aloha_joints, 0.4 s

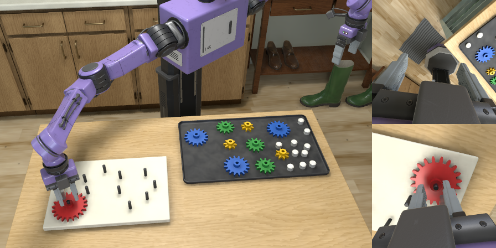R joints 147 98 46 48 -65 -107 1, 312 -808 935, 14 -3 -99, -24 -97 0, 33. L joints 147 20 30 78 -3 -96 53, 556 211 1125, 0 0 -100, 0 -100 0, 94. Torso joints 730. Base. Camera 1094 -1007 1912, -55 48 -68, 66 75 -1
[2.561, 0.348, 0.528, 1.368, -0.048, -1.684, 0.923, 1.00, 2.565, 1.705, 0.797, 0.844, -1.130, -1.865, 0.018, 0.36, 0.730, 0.000, 0.000, 0.000]

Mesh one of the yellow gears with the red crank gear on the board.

[2.561, 0.347, 0.528, 1.368, -0.048, -1.684, 0.923, 1.00, 2.502, 1.914, 1.096, 1.372, -1.108, -2.232, 0.520, 0.39, 0.730, 0.000, 0.000, 0.000]
